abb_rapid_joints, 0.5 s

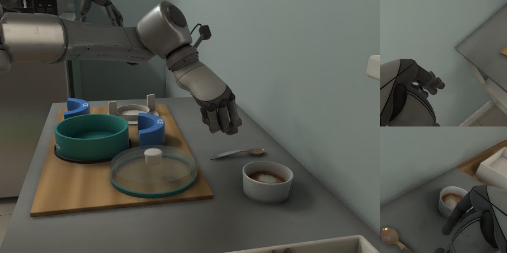R joints 95 42 -89 76 66 -82 127, 843 -187 835, 26 20 -95, 46 -89 -7, 11, tips 16 31 121, 18 69 123, 7 47 79, -11 44 70. L joints 59 98 -31 129 87 -78 52, 541 389 956, 0 0 -100, -100 0 0, 104, tips 9 10 133, 25 -112 135, 6 -113 135, -11 -113 131. Torso joints 460. Base. Camera 696 -894 1118, 11 93 -36, 99 -11 2
T_ROB_R: MoveAbsJ [94.8,42.0,-88.6,76.5,66.2,-82.1,126.9], vmax, fine, tool0;
T_ROB_R: g_MoveTo 11.1;
T_ROB_R: Set_thumb [16.4,30.5,121.5];
T_ROB_R: Set_index [18.3,68.5,122.5];
T_ROB_R: Set_middle [6.6,47.1,79.1];
T_ROB_R: Set_ring [-11.0,43.8,70.0];
T_ROB_L: MoveAbsJ [59.0,98.2,-31.5,128.7,86.9,-78.0,52.2], vmax, fine, tool0;
T_ROB_L: g_MoveTo 103.7;
T_ROB_L: Set_thumb [8.8,10.0,133.1];
T_ROB_L: Set_index [24.9,-112.4,134.9];
T_ROB_L: Set_middle [6.5,-112.6,135.3];
T_ROB_L: Set_ring [-11.3,-113.2,131.3];
Set_torso [459.6];
Set_base [0.0,0.0,0.0];

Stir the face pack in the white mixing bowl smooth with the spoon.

T_ROB_R: MoveAbsJ [93.1,31.8,-88.3,63.4,67.6,-85.5,139.9], vmax, fine, tool0;
T_ROB_R: g_MoveTo 14.6;
T_ROB_R: Set_thumb [16.2,29.1,122.4];
T_ROB_R: Set_index [17.8,72.4,124.1];
T_ROB_R: Set_middle [6.6,47.2,79.6];
T_ROB_R: Set_ring [-11.0,42.9,71.5];
T_ROB_L: MoveAbsJ [59.2,98.1,-31.4,128.7,87.0,-78.2,52.3], vmax, fine, tool0;
